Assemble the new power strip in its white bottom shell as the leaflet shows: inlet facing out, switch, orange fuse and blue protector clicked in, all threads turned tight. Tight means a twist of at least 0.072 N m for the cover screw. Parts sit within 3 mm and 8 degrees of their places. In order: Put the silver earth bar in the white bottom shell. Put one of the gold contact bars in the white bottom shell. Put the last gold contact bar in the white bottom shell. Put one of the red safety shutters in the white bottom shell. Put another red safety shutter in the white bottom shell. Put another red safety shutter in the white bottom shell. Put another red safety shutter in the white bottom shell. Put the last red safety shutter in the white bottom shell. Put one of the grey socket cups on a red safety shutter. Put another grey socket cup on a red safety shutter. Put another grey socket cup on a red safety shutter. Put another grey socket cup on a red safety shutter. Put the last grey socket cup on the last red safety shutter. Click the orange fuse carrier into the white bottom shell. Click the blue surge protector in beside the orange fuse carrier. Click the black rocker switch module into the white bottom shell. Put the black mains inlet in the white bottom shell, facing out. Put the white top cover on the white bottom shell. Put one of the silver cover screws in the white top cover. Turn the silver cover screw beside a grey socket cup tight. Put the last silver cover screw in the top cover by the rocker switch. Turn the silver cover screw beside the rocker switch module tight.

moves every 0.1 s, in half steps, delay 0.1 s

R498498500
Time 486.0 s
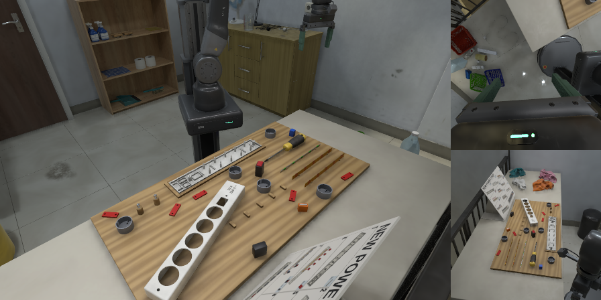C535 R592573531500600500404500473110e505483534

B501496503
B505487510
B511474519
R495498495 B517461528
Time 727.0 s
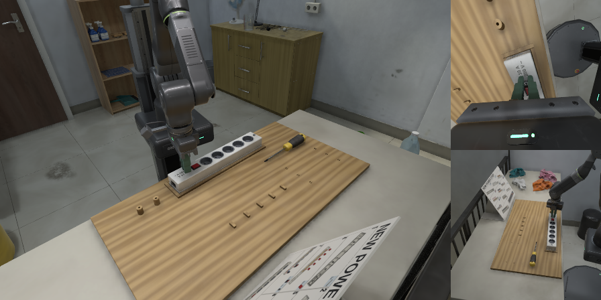C535 R469623401500600500476500597008e463489454

hold
R501500503500504500500
hold
hold
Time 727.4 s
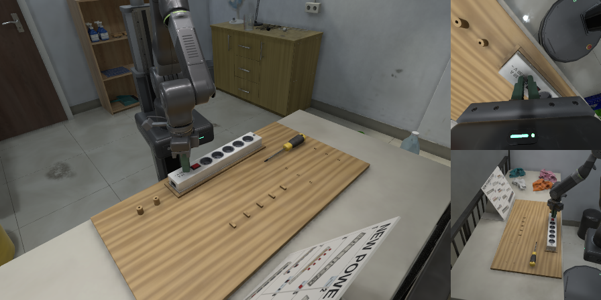C535 R469623401499600500497500600008e463489454

R501500503500500500510
R499500502500500500506
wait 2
R502500501500490500500
R501498498501450498500
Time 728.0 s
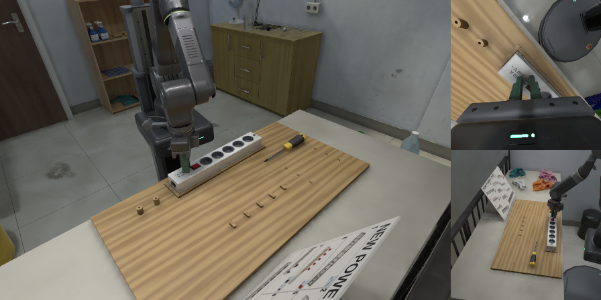C535 R469624402499600500497500600014e463489454

R502498496501406498500
R502498495500384500500
R504498495500380500500
R506498496500380500500
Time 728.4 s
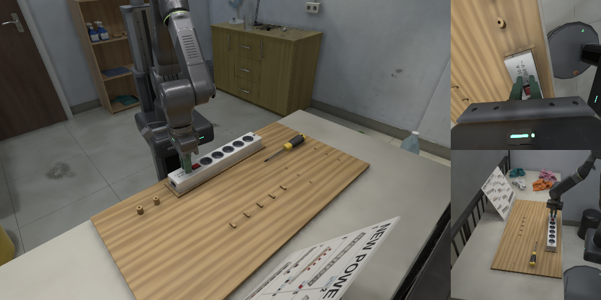C535 R469623400500600500434500575014e464489453

R505500498500388500486
R503500499500428500500
R500500500500472500500
R499498502
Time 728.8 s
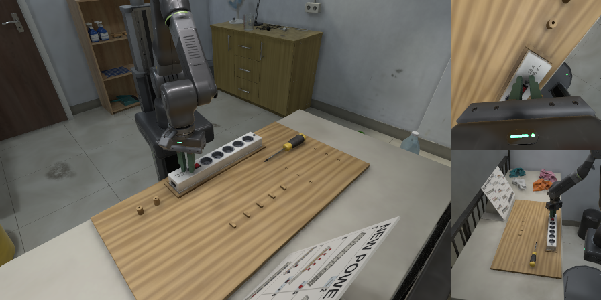C535 R470623400500600500402500521014e464489453

hold
hold
R499498502500510500500
R498498504500550500500
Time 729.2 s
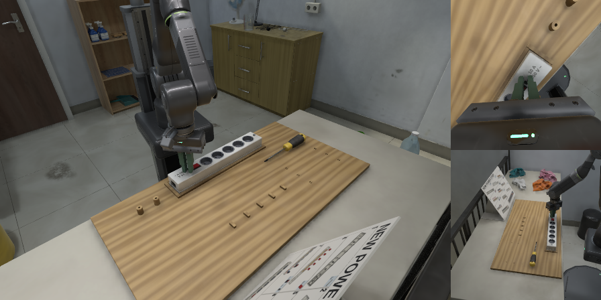C535 R470623400500600500402500522008e464489453

R496500505500594500500
R495500506500616500500
R497500507500622500500
R497500507500622500500
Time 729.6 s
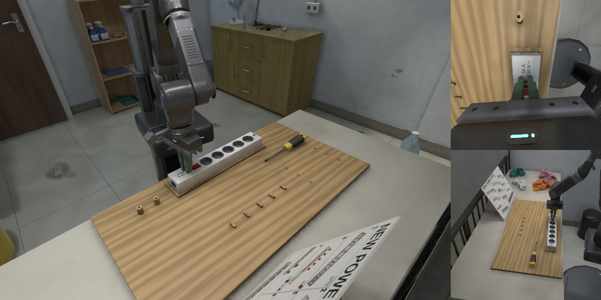C535 R469624401500600500446500584008e463489453

R499500508500612500510
R500500504500570500506
R501500503500526500500
hold
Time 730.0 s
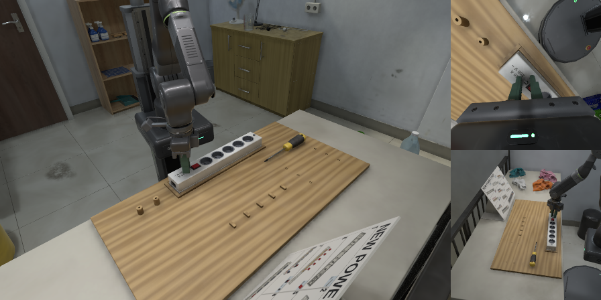C535 R469624401500600500497500600014e463489454

R499498502500492500500
R500498500500450500500
R502498496500406500500
R502500495500384500500
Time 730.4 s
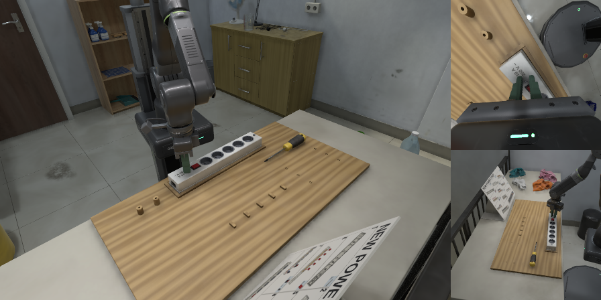C535 R469624401500600500472500596014e463489454

R504500495500380500500
R505498498500378500500
R505498498500386500486
R503498499500430500500
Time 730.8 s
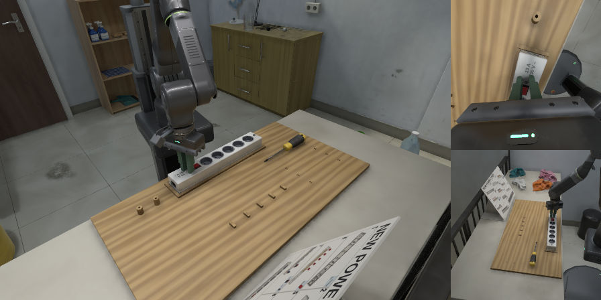C535 R470623400500600500405500530014e464489453

R500500500500474500500
R499500502
hold
hold
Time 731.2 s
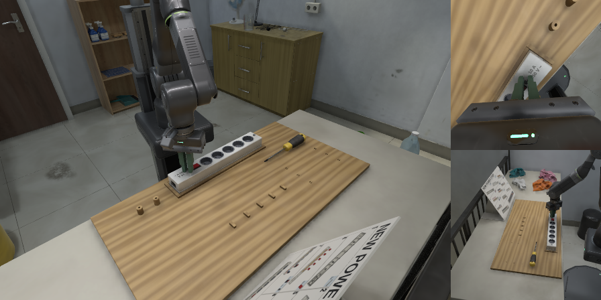C535 R470623400500600500402500519008e464489453

R499500502500508500500
R498500504500550500500
R496500505498596499500
R496500505498616499500
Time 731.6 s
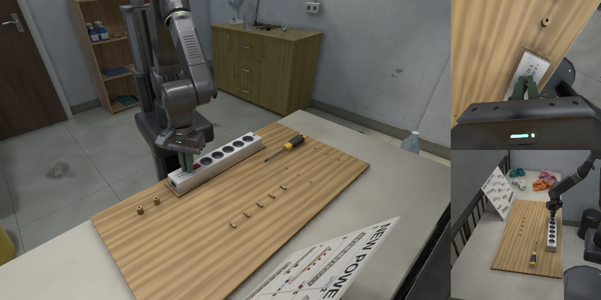C535 R470623400500600500410500543007e464489453

R495500506500620500500
R497500507500622500500
R499500508500614500510
R500500504500570500507
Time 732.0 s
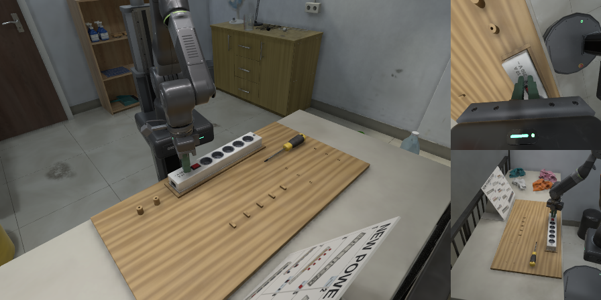C535 R469623401500600500486500599007e463489454

R501500503500526500500
hold
hold
hold
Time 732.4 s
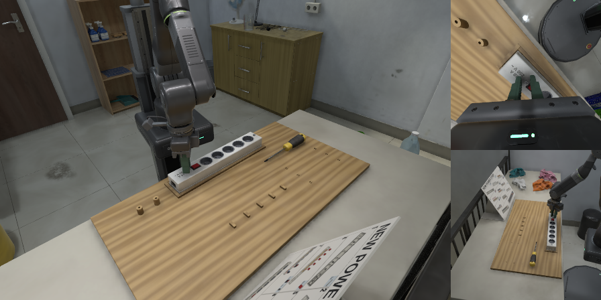C535 R469624401500600500497500600015e463489454

R499500502500492500500
R500500500500450500500
R502500496500404500500
R502498495500384500500
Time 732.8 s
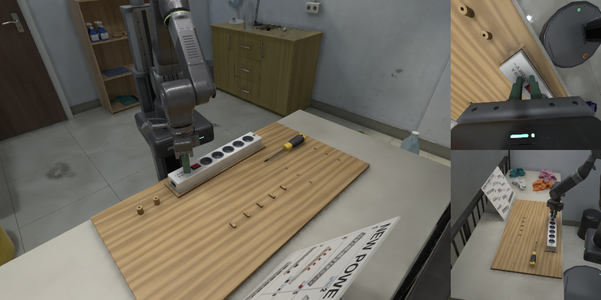C535 R469624401500600500462500593014e464489453

R502498495501380498500
R503498497501378498500
R505500498500388500486
R504500500500430500500
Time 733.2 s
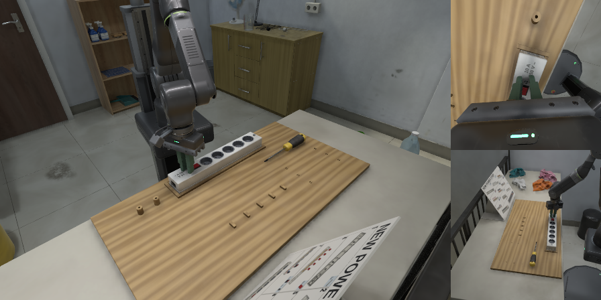C535 R470624400500600500408500539014e464489453

R502500501500474500500
hold
hold
hold
R499498502500508500500
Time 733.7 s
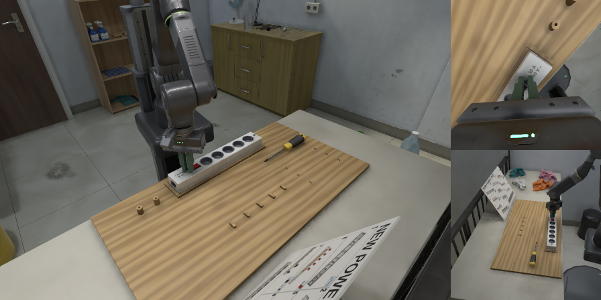C535 R470624400500600500402500520008e464489453

R497498503500550500500
R496498505500594500500
R496498505500616500500
R495498506500620500500
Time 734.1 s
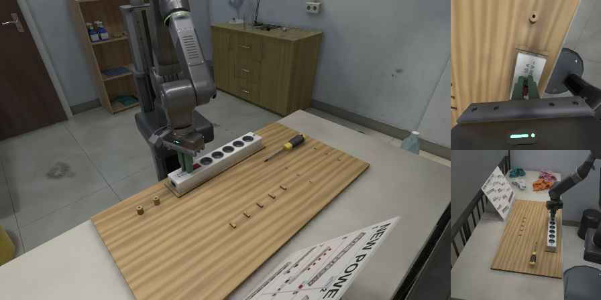C535 R470624400500600500421500561008e464489453

R497498507500620500500
R499500508500612500500
R499498506500572500500
hold
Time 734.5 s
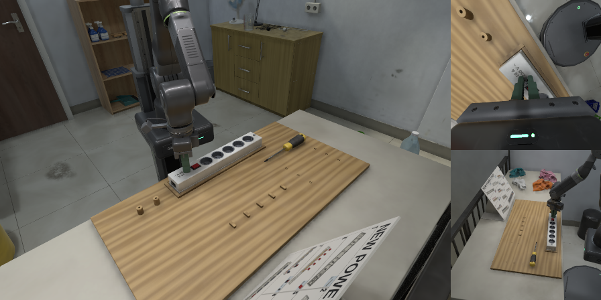C535 R469624401500600500495500600008e463489454

R499498502500504500500
hold
R499498502500500500510
R499498502500500500506
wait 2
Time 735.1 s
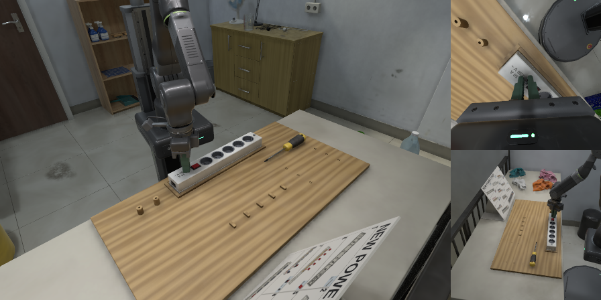C535 R469624401500600500497500600008e463489454

hold
hold
R500500500500492500500
R501500498500450500500
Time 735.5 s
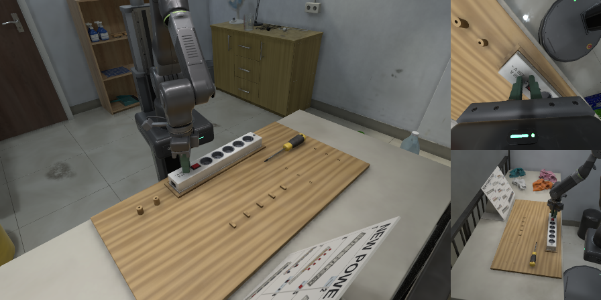C535 R469624401500600500495500600014e463489454

R502500496500406500500
R503498497500384500500
R504498495500380500500
R504498495500380500500
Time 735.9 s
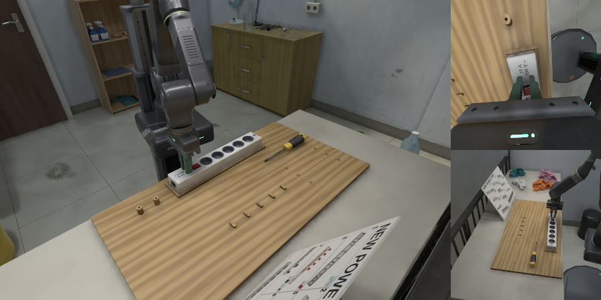C535 R470624401500600500434500575014e463489453

R505498498500388500486
R504498502500428500500
R502498501500472500500
hold
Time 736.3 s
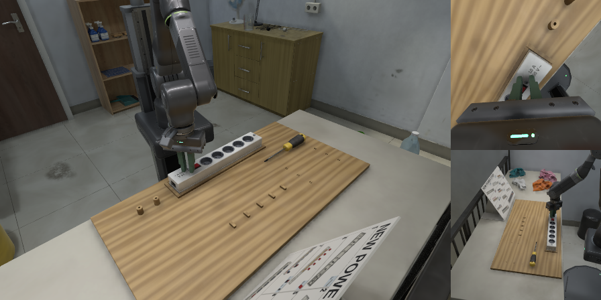C535 R470623400500600500402500520014e464489453

R500500500
hold
R499500502500510500500
R497500501500550500500
R497500503500594500500
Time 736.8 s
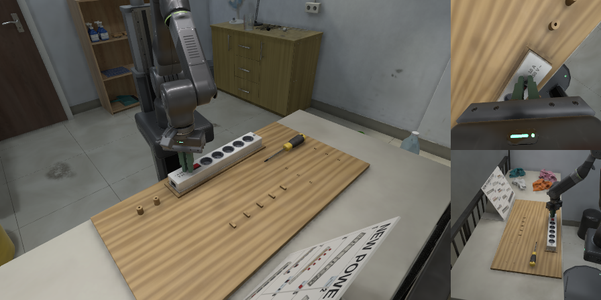C535 R470623400500600500403500526008e464489453

R496500505500616500500
R495500506500620500500
R497500507500622500500
R497500507499614502510
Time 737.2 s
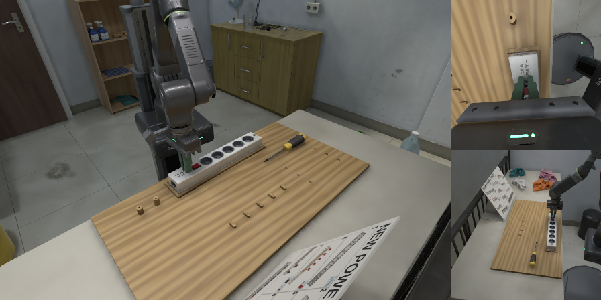C535 R469623401500600500455500589008e463489454

R500500504499570502507
R499500502500526500500
hold
hold
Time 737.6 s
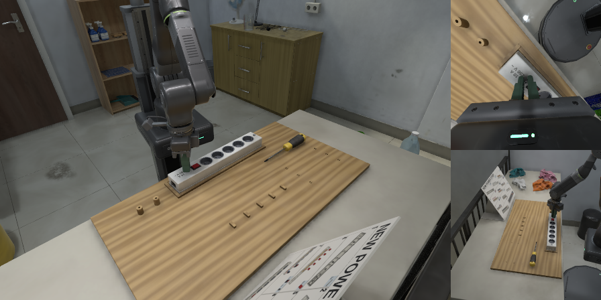C535 R469623401500600500497500600009e463489454

hold
R501500503500490500500
R500500500500450500500
R502498496500406500500
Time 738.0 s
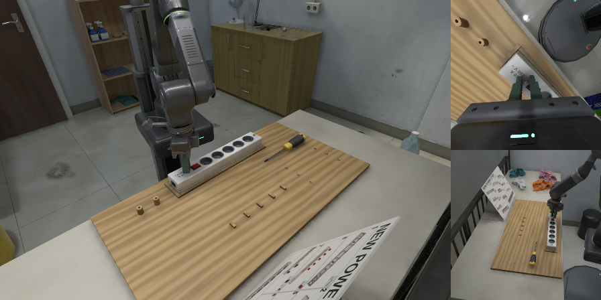C535 R469624401500600500490500599015e463489454

R502498495500384500500
R503498497500380500500
R505500498500380500500
R505500498500386500486
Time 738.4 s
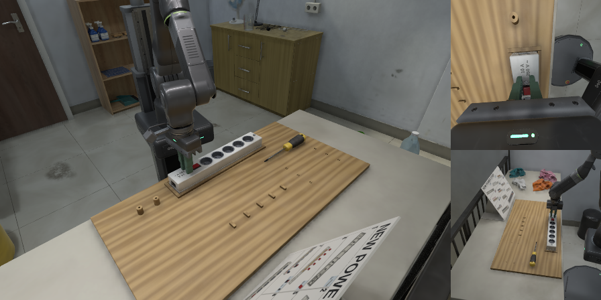C535 R470623400500600500419500559015e464489453

R503500499500428500500
R500498500500474500500
hold
hold
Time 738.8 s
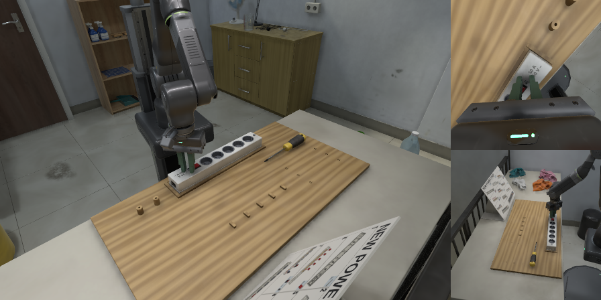C535 R470624400500600500402500519015e464489453

hold
hold
hold
R499500502500508500500
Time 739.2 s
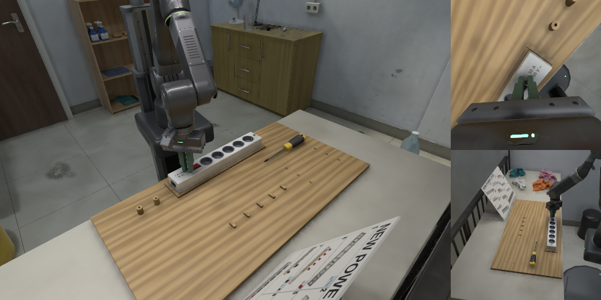C535 R470623400500600500402500519007e464489453

R498500504500550500500
R496500505500594500500
R495500506500616500500
R497500507500620500500
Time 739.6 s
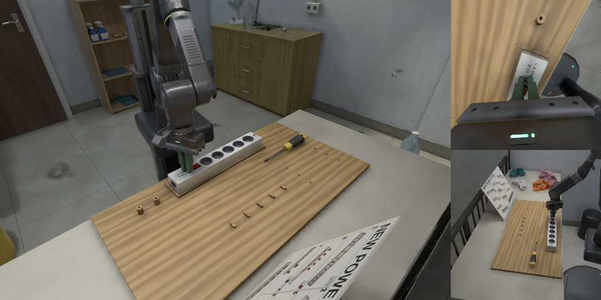C535 R470623400500600500415500552007e464489453

R497500507500620500500
R499500508500614500510
R500500504500572500507
R501500503500526500500
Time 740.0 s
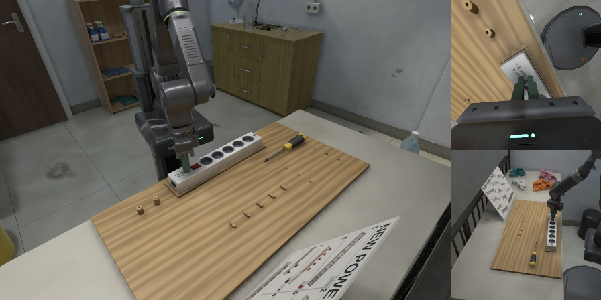C535 R469624401500600500485500599007e463489454

hold
hold
hold
R499498502500492500500
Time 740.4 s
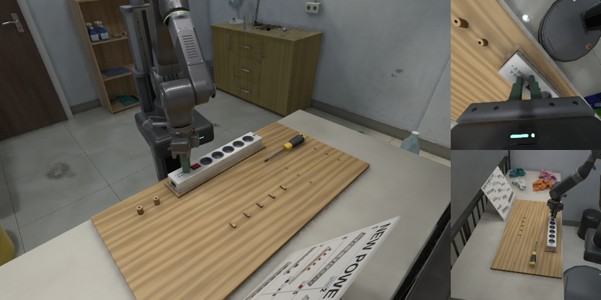C535 R469624401500600500497500600014e463489454

R500498500500450500500
R502500496498406499500
R502500495500384500500
R502498496500380500500
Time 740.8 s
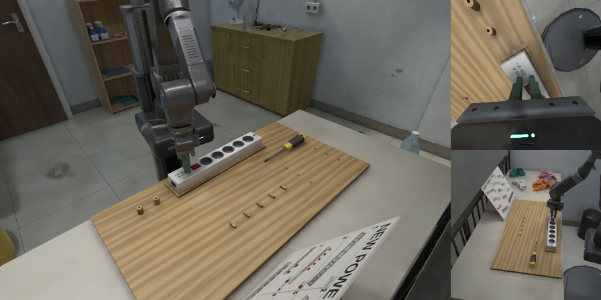C535 R469624401500600500453500588014e464489453

R503498497500378500500
R505500498500386500486
R504500500500428500500
hold
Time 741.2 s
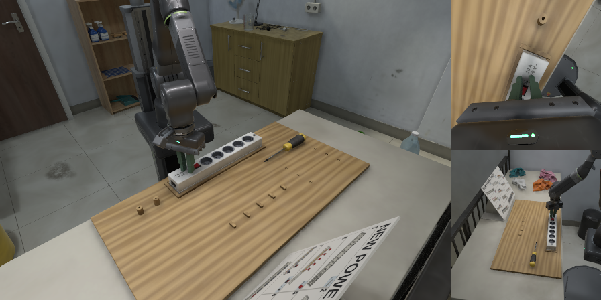C535 R470624400500600500405500530014e464489453

hold
R499498502500508500500
R497498501500550500500
R497498503500596500500
